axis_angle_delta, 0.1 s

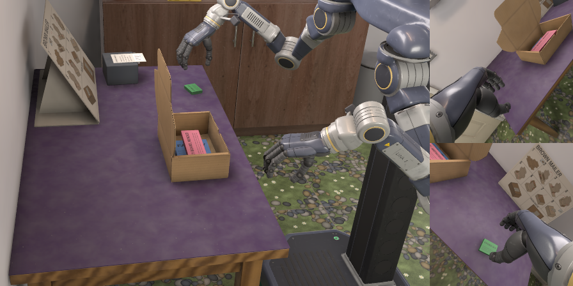R 460 -402 112, 0 1 -100, 96 28 1, 70, tips 15 4 125, 21 90 126, 4 89 125, -12 90 122, -27 91 108. L 399 332 155, 24 -11 -97, -88 41 -26, 40, tips 15 -19 124, 21 -74 125, 4 -75 125, -13 -75 122, -27 -77 109. Base. Camera 834 1360 876, -22 -83 -51, -97 21 7

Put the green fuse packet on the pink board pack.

right position: -0.3 -1.8 -0.1; rotation: -0.81 0.06 0.58 0.7; gripper: 7.0; index: 0.0 0.0 0.0; middle: 0.0 0.0 0.0; ring: 0.0 0.0 0.0; little: 0.0 0.0 0.0
left position: 0.0 0.0 0.0; gripper: 4.0; thumb: 0.0 0.0 0.0; index: 0.0 0.0 0.0; middle: 0.0 0.0 0.0; ring: 0.0 0.0 0.0; little: 0.0 0.0 0.0
base: 0.0 0.0 0.0
